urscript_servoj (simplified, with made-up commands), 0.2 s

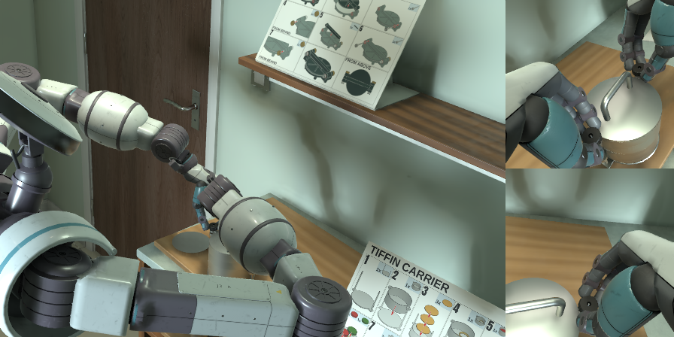R joints 104 37 -85 120 42 -91 111, 699 -18 992, 11 24 -96, 90 -43 0, 17, tips 22 39 153, 34 77 154, 9 76 154. L joints 124 58 -108 115 81 -40 38, 682 137 991, -13 -22 -97, -88 47 1, 17, tips 22 -38 153, 34 -77 155, 9 -75 154. Torso joints 457. Base. Camera -379 -1217 2075, 58 66 -47, 77 -63 7
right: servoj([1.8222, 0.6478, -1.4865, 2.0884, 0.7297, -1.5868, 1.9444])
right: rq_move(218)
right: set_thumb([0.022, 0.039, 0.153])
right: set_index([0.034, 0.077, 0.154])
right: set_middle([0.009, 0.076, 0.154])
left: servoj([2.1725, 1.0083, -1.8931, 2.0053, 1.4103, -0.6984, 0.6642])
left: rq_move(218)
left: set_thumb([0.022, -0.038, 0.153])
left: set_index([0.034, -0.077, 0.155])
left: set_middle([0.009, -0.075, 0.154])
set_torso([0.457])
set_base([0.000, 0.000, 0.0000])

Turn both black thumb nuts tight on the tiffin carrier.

right: servoj([1.8145, 0.5577, -1.4760, 2.0504, 0.7339, -1.8235, 2.1761])
right: rq_move(250)
right: set_thumb([0.022, 0.053, 0.149])
right: set_index([0.032, 0.071, 0.152])
right: set_middle([0.009, 0.071, 0.152])
left: servoj([2.1466, 0.9994, -1.8625, 1.9357, 1.6659, -0.6956, 0.2801])
left: rq_move(250)
left: set_thumb([0.021, -0.047, 0.150])
left: set_index([0.032, -0.070, 0.152])
left: set_middle([0.009, -0.070, 0.152])
set_base([0.000, 0.000, 0.0001])
